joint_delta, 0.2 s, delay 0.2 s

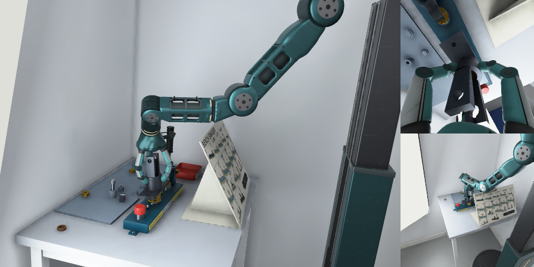R joints -21 31 58 -36 -86 -101, 525 105 119, -12 1 -99, -52 85 7, 46, tips 0 -30 152, 28 16 152, -28 16 152. Torso joints 839. Base. Camera 125 1152 563, 23 -94 -25, -96 -25 8

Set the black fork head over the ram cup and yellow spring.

R497480540499486494485t500528487i462482478m538483477
